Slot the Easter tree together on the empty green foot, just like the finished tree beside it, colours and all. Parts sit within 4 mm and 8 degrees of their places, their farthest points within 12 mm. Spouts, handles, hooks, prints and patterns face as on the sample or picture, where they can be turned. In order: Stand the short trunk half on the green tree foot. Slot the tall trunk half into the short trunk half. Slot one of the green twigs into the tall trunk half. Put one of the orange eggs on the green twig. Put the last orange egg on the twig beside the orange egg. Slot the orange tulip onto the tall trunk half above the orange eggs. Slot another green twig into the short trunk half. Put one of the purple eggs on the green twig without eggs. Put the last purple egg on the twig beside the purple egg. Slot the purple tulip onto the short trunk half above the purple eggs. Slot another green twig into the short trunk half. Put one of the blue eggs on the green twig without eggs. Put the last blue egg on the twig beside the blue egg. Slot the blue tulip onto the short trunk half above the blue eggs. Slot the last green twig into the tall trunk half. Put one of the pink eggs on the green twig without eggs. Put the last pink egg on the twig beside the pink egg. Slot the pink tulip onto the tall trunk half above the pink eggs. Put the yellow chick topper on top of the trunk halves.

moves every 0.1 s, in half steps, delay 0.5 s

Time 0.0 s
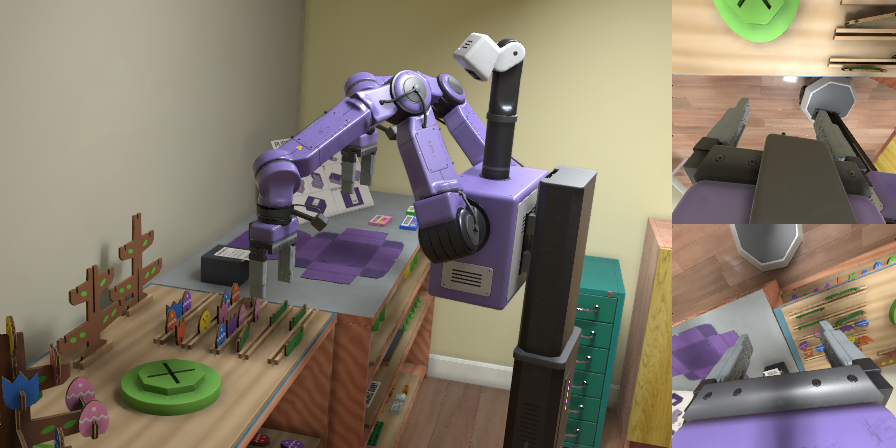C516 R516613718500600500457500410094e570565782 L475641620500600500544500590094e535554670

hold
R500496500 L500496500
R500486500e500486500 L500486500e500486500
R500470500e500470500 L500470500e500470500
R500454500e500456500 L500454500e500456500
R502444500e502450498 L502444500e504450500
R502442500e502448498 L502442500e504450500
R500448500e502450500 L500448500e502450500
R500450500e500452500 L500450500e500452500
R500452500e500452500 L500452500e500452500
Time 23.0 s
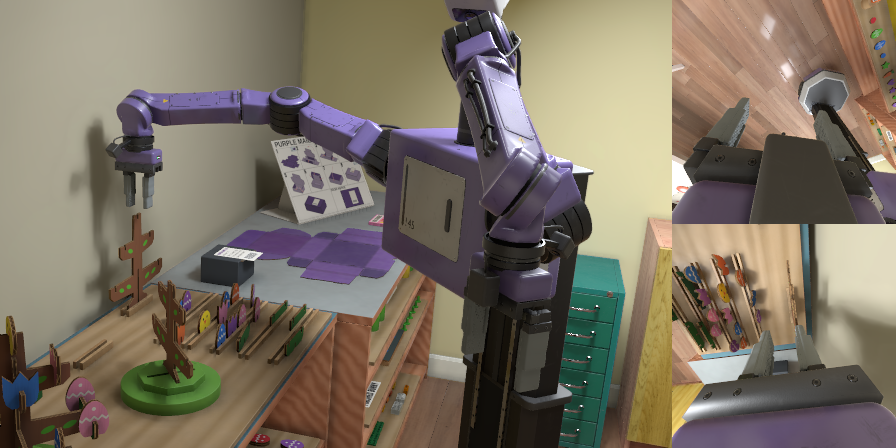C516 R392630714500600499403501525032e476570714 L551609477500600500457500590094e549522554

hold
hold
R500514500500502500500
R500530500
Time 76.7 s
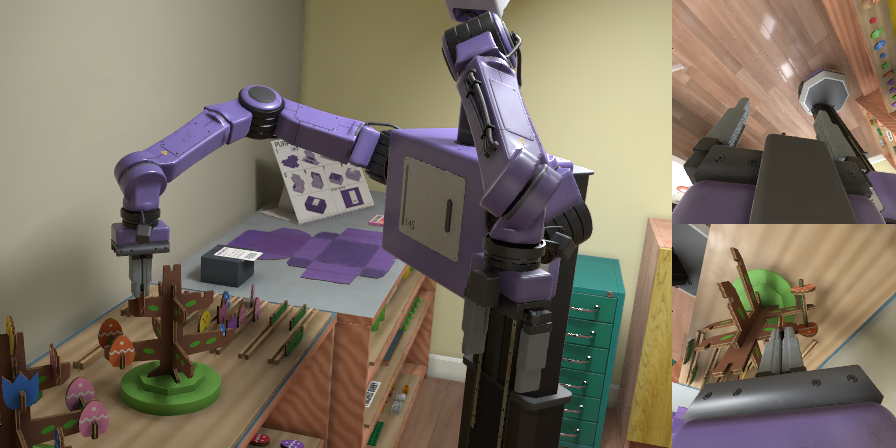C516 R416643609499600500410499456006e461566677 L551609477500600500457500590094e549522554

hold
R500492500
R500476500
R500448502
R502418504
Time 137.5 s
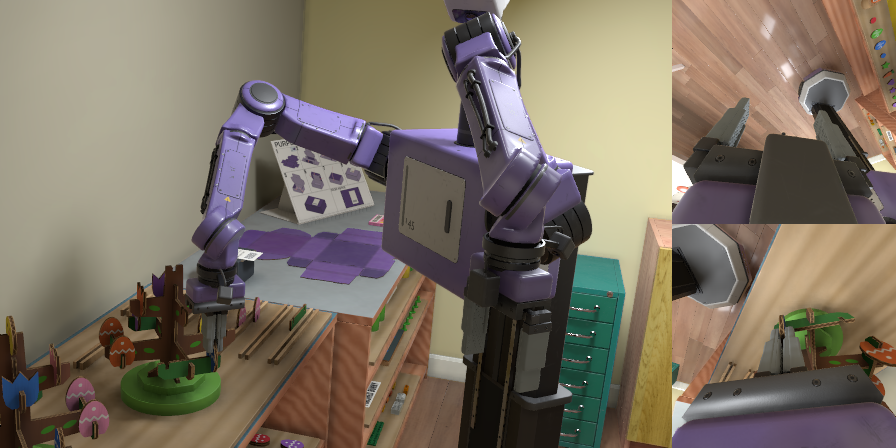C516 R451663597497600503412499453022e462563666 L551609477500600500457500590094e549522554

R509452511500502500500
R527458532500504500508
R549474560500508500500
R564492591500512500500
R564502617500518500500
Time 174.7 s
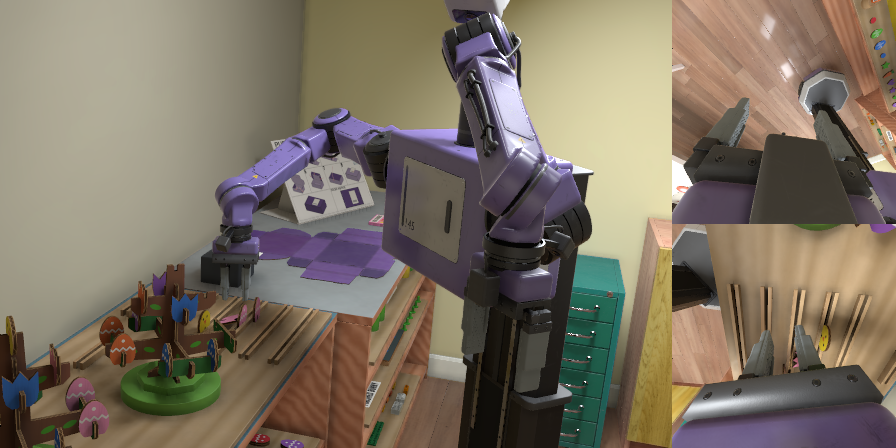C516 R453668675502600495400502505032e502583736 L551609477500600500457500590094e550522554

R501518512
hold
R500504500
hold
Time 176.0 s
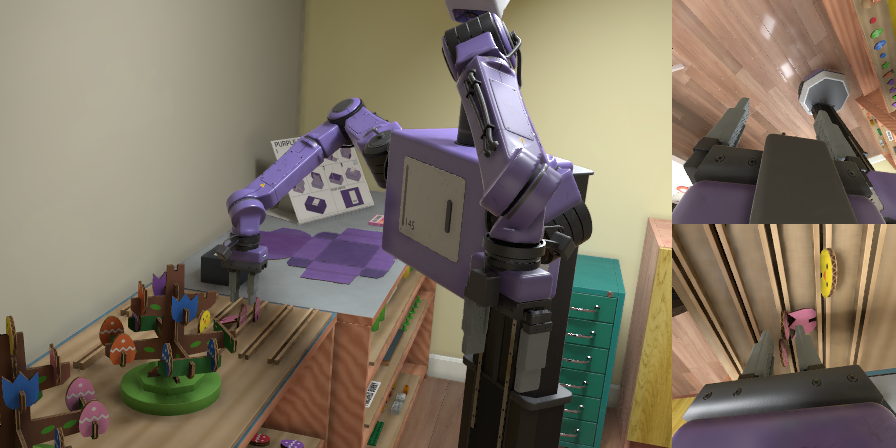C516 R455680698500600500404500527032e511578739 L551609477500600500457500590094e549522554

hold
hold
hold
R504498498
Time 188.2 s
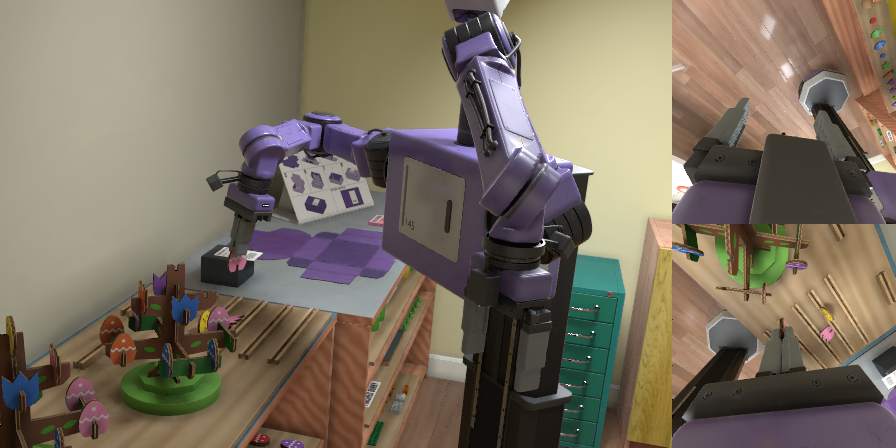C516 R455634649480598499433487573006e494584732 L551609477500600500457500590094e549522554

R508536455498508504500
R505544465498508502500
R502552476500506502500
R503556486500506502500
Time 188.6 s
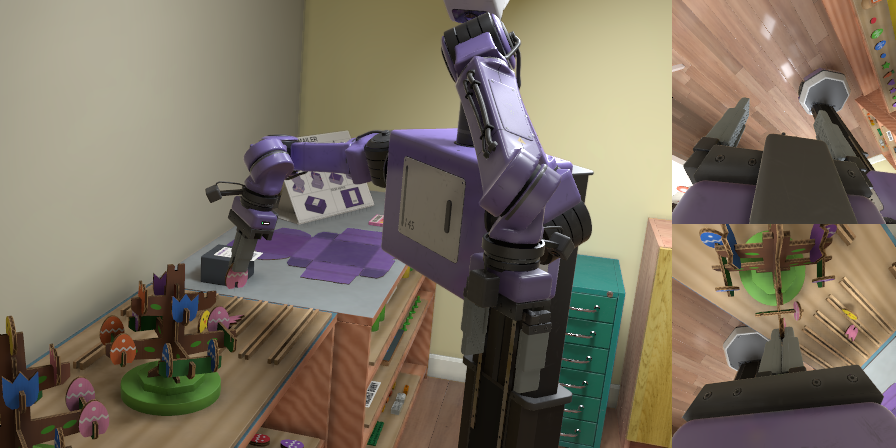C516 R458636627475597504449484585006e472595710 L551609477500600500457500590094e549522554

R501556494
R502554500
R500540500e508526503
R500524500
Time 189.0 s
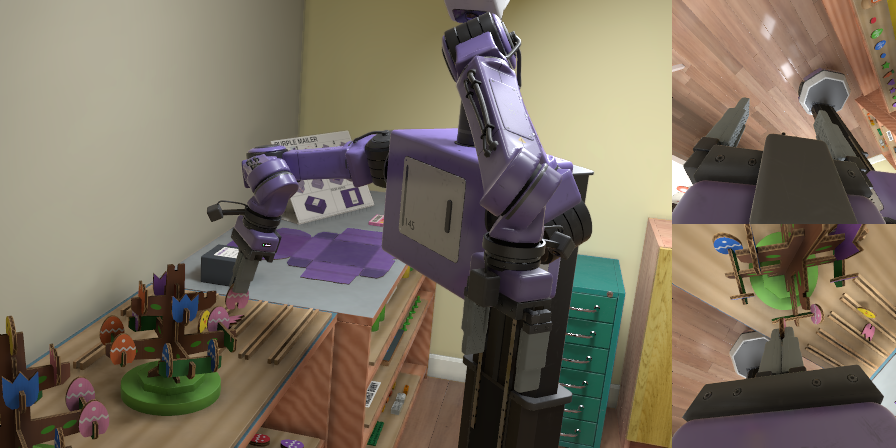C516 R459643618474596505455483588006e467599700 L551609477500600500457500590094e549522554

hold
R500504500
hold
hold
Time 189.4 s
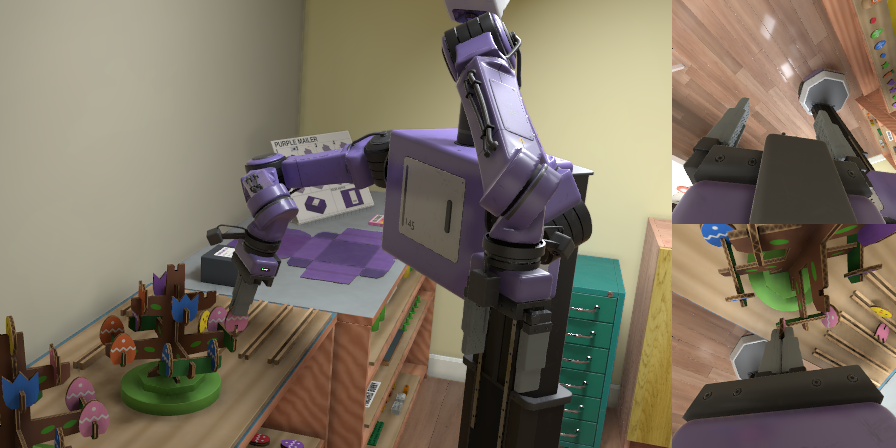C516 R460654617473596505457483588006e467604698 L551609477500600500457500590094e549522554

hold
R498508502498500500500
R496514502498500498500
R494520503
R496522502
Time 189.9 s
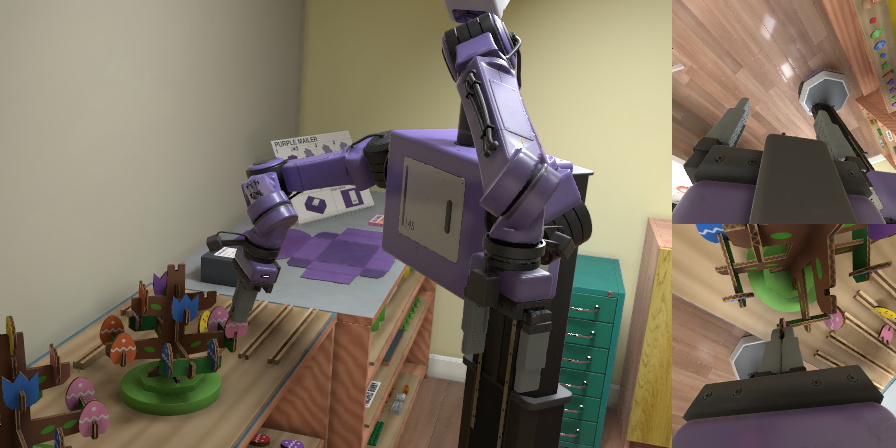C516 R460656617473596505457483588006e468607698 L551609477500600500457500590094e550522554

R498520502
R498516502
R498510500500498498500
hold
hold
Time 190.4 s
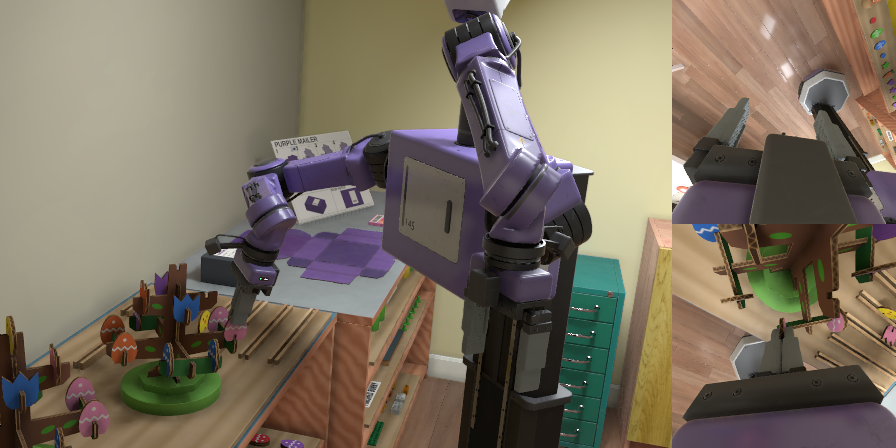C516 R459658617474596504456484589006e468608699 L551609477500600500457500590094e550522554

hold
R500502498500502502500
R502506498500504504500
R500510498
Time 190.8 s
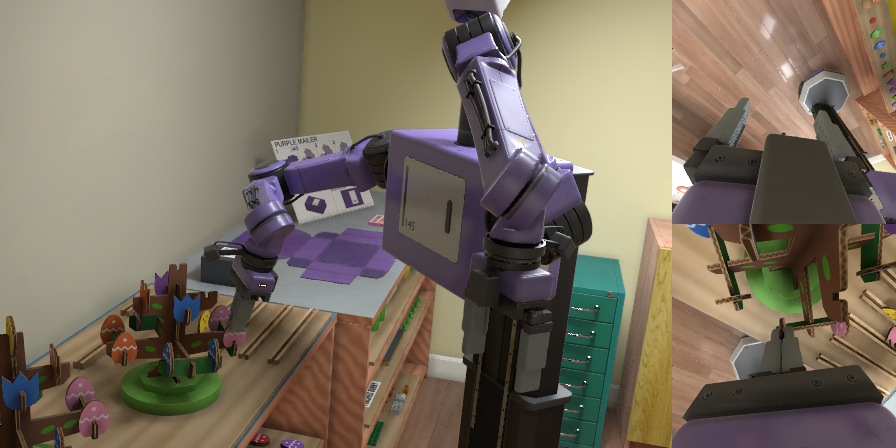C516 R459661617474596504456484588006e469609699 L551609477500600500457500590094e550522554

R500514498500500502500
R498516500
R496518502
R496518502
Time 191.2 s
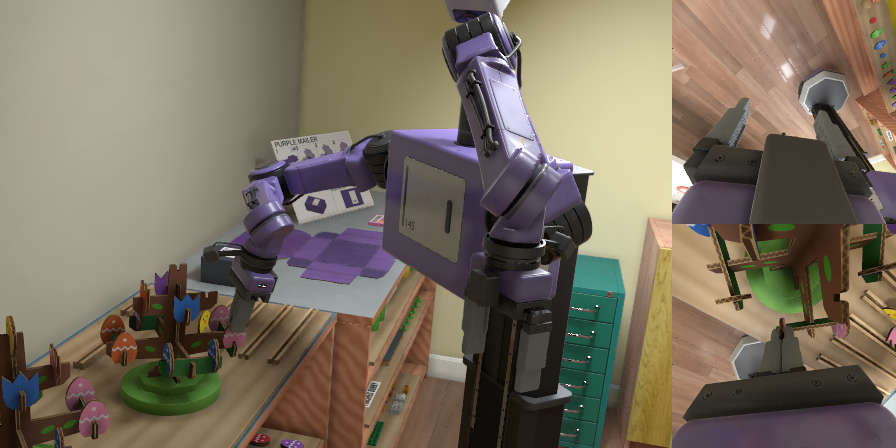C516 R459661617474596504456484589006e469609699 L551609477500600500457500590094e550522554

R496516502
R496510500
hold
R496502502494498497500
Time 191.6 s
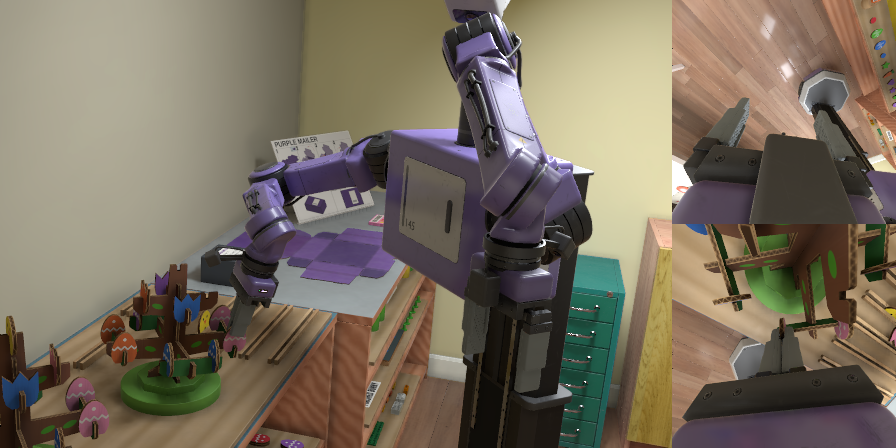C516 R459664617473596505457483589006e469610698 L551609477500600500457500590094e550522554

R496498504485496493500
R497496508481496490500
R495494508481496490500
R497492506485496491500
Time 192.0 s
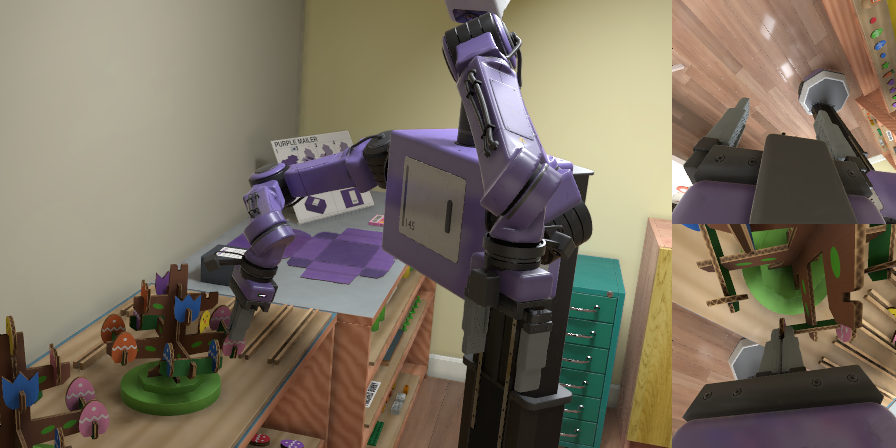C516 R458666617473596505457483589006e469610699 L551609477500600500457500590094e550522554

R498492504490498495500
hold
R500496502498500498500
hold
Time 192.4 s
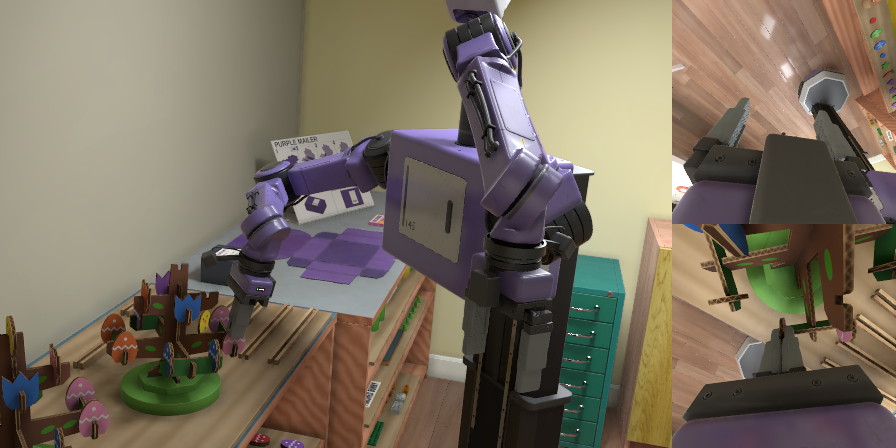C516 R458665618477597497455493589006e472610703 L551609477500600500457500590094e550522554

hold
hold
R500500500500500500519
hold
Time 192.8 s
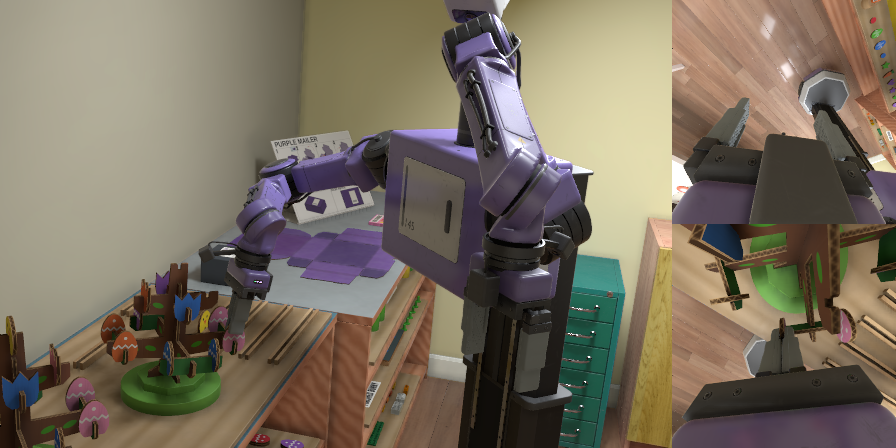C516 R458664619480598490454499589006e474609708 L551609477500600500457500590094e550522554

hold
hold
R500498500
R500486500
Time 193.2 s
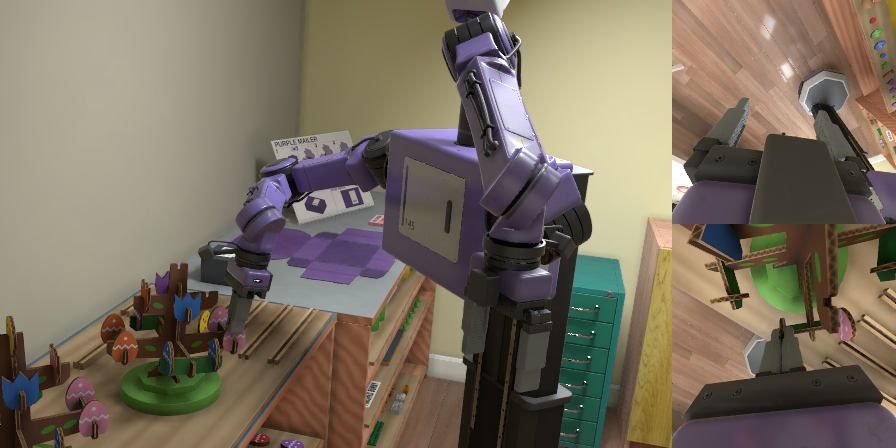C516 R458663619481598490454500589006e475609708 L551609477500600500457500590094e550522554

R500466500
R498432502e494484501
R497406506500504502500e490470503
R485394529500508504500e500456518
R471402559503514508500
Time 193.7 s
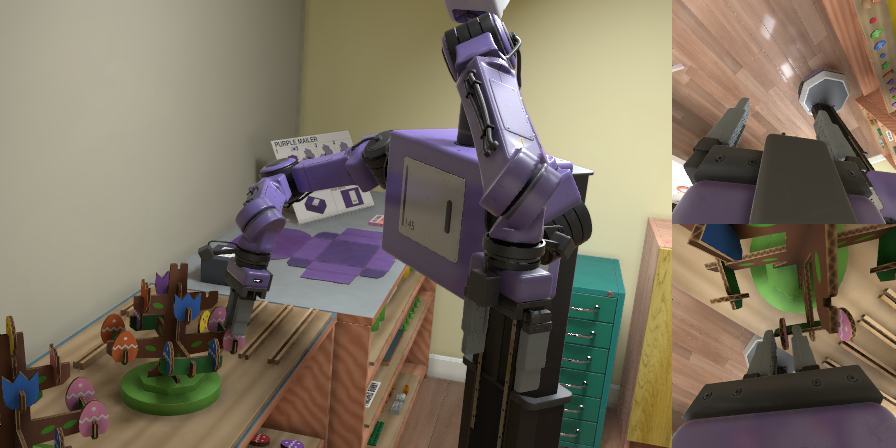C516 R458663619481598490454500589025e475609708 L551609477500600500457500590094e550522554

R454428592503520510500
R446458615503526512540
R443488629503530514540
R449510631501532516532
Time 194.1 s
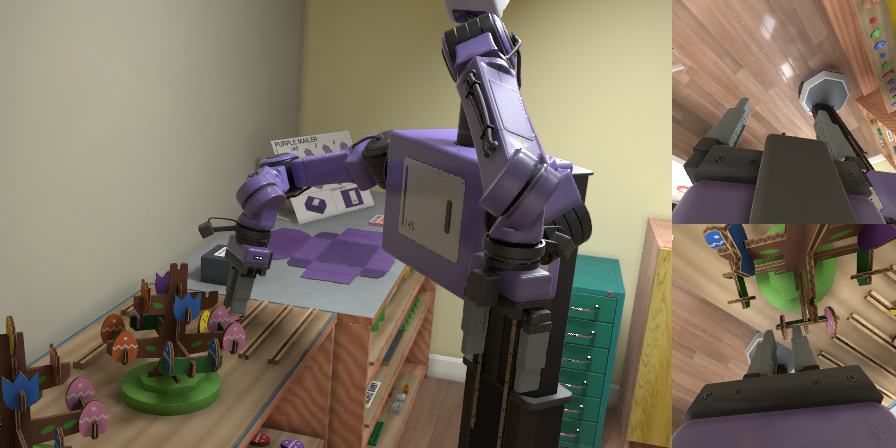C516 R457650620480597490455500589025e473606709 L551609477500600500457500590094e550522554

R461530626501532516500
R474544619501532516500
R486556610500532518500
R495568605498532520500
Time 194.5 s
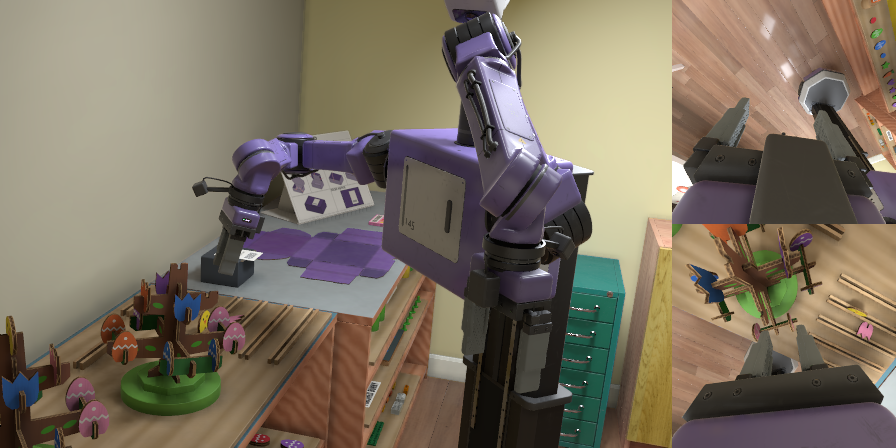C516 R449637638472596495468496595051e480595720 L551609477500600500457500590094e549522554

R507578602498530520500e564448518
R515586599498530518500
R521594597496528518500
R521596597496526518500
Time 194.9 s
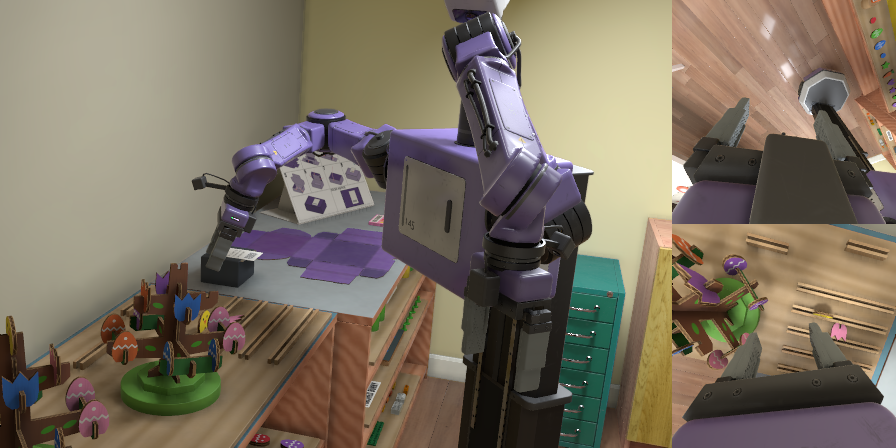C516 R441643661462593502489493599068e497583734 L551609477500600500457500590094e549522554

R522594592495522516500
R521588584497518514500
R518574567497514510500
R514560545499508506500e488514499
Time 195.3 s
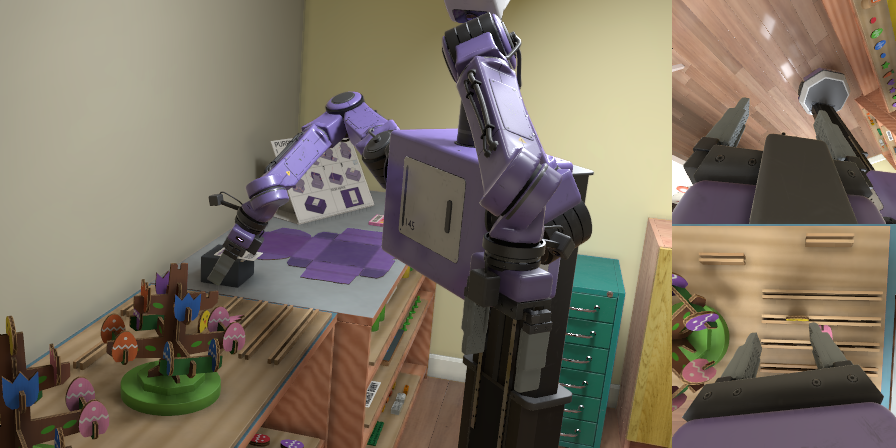C516 R442659680452587509510495599068e509574738 L551609477500600500457500590094e549522554

R506538524e486512497
R503522508500502500500e486506497
R500510500
hold
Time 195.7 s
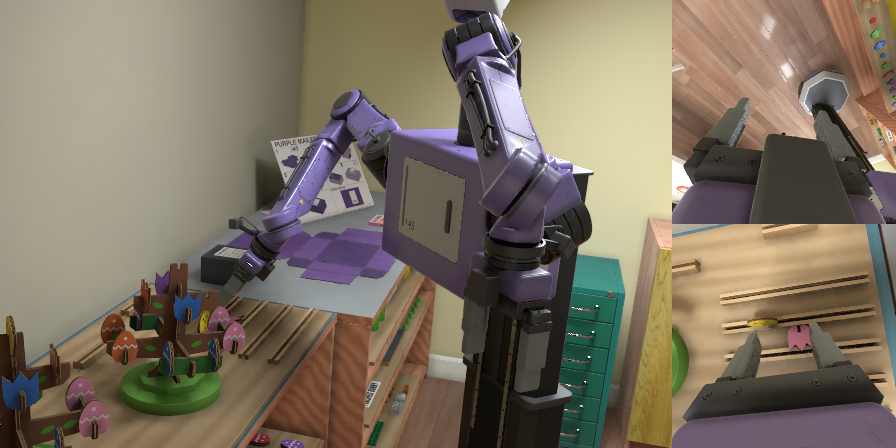C516 R446676697445582514523500597068e513573739 L551609477500600500457500590094e550522554

hold
hold
R498510500
R496520500
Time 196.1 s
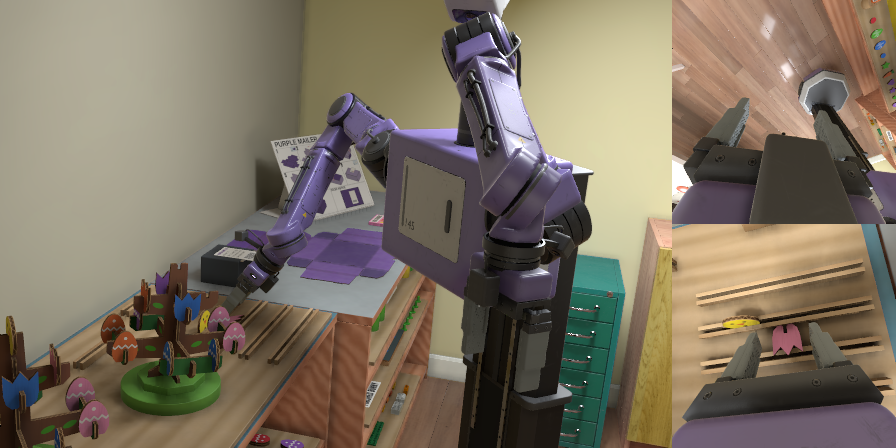C516 R448683702444581515526501596068e511575739 L551609477500600500457500590094e550522554

R494528501
R496528500502500502500
R498526502
R500520500
R500516500500500500500
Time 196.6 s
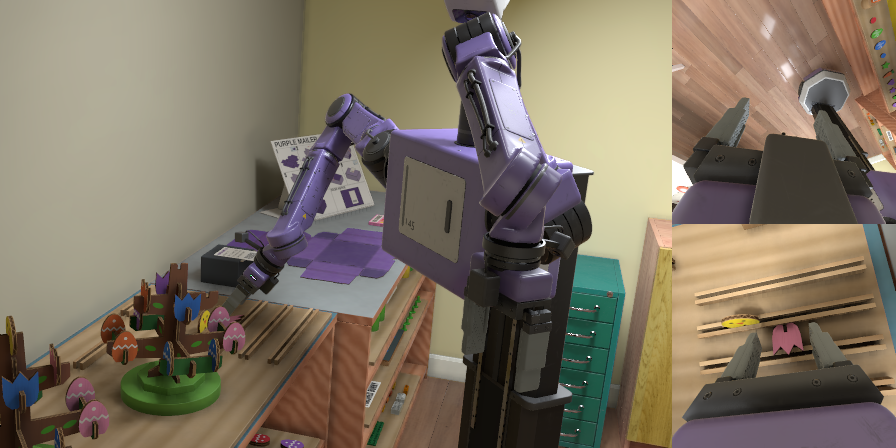C516 R448684702444581515526501596068e510576738 L551609477500600500457500590094e549522554

R500512500
R500508500
R500504500500500500460
R500500500500500500460
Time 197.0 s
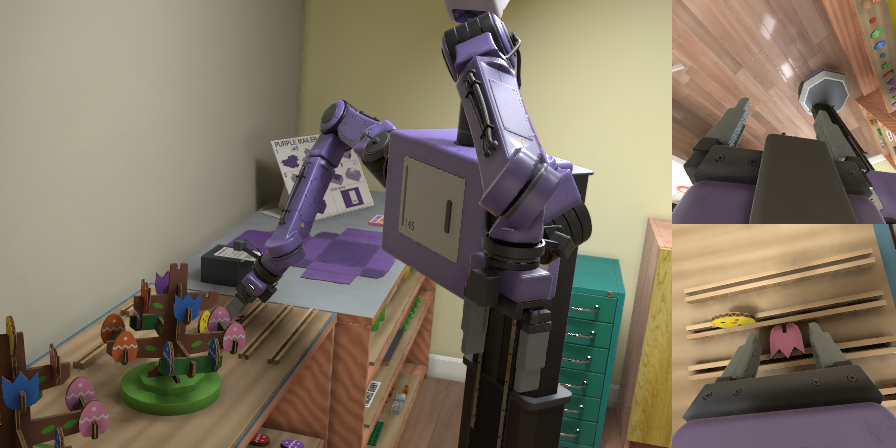C516 R447689702443581515526500596068e507580738 L551609477500600500457500590094e550522554

R500500500500500500460
R500498500500500500490
R500498500500500500490
R500492500500500500490
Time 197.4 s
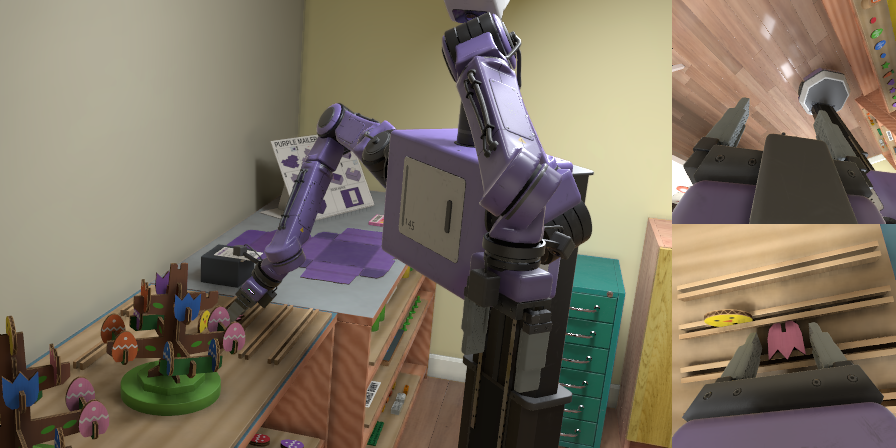C516 R447692702443581515526500596068e505581737 L551609477500600500457500590094e550522554

R500488500500500498500
R500484500497500492500
R500484500497500486500
R500484500494500478500
